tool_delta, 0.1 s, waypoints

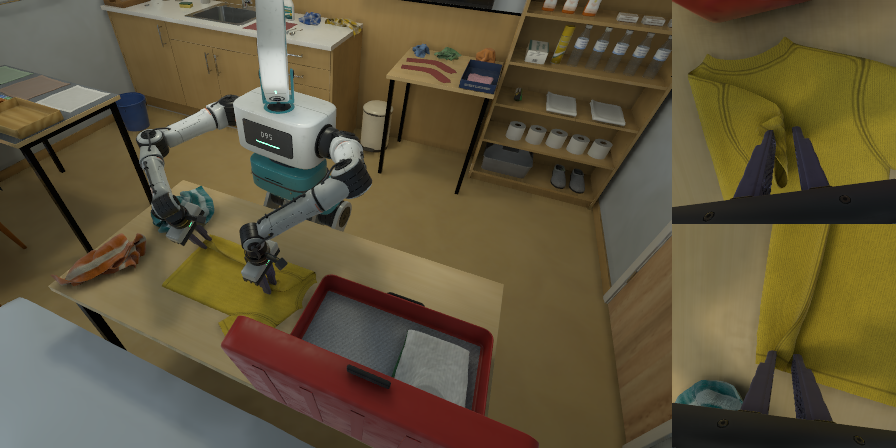R -434 942 894, 15 93 33, -37 37 -86, 22. L -183 944 710, 6 99 14, -39 15 -91, 24. Base. Camera 968, 2 69 73, 100 -3 0

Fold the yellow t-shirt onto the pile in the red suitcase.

R499505497494500500500 L501508497502500500500 B500500500
